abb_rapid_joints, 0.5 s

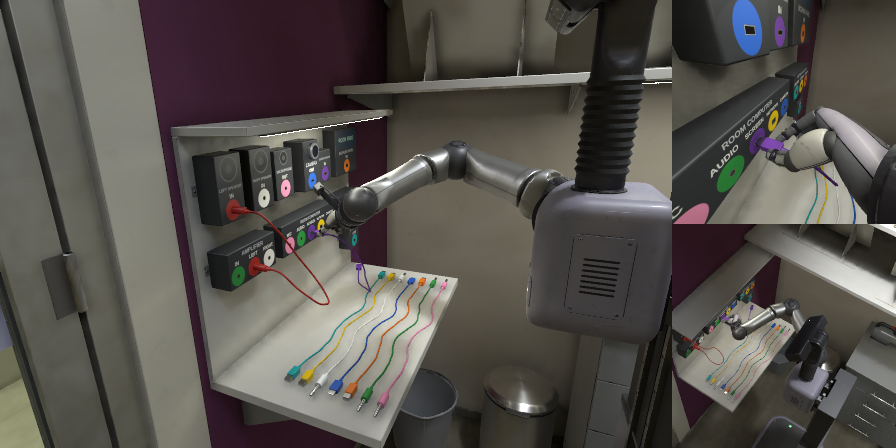R joints 107 37 70 106 46 101 -8, 588 -158 224, 75 -1 -66, 1 -100 3, 6, tips 13 27 105, 13 53 106, 6 38 54, -8 36 48. Torso joints 803. Base. Camera 143 675 534, 42 -86 -30, -90 -43 -4
MoveAbsJ [107.0,37.2,70.4,106.1,45.7,101.1,-7.7], vmax, fine, tool0;
g_MoveTo 5.5;
Set_thumb [13.4,27.0,104.7];
Set_index [12.6,52.8,106.1];
Set_middle [5.9,37.6,53.7];
Set_ring [-8.4,36.1,47.7];
Set_torso [802.8];
Set_base [0.0,0.0,0.0];

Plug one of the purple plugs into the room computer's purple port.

MoveAbsJ [106.7,36.9,70.2,104.8,45.5,100.1,-8.1], vmax, fine, tool0;
g_MoveTo 0.0;
Set_thumb [14.9,39.0,101.7];
Set_index [14.7,41.2,102.5];
Set_middle [5.8,37.6,53.9];
Set_ring [-8.4,36.0,47.8];
Set_base [0.2,0.1,0.0];
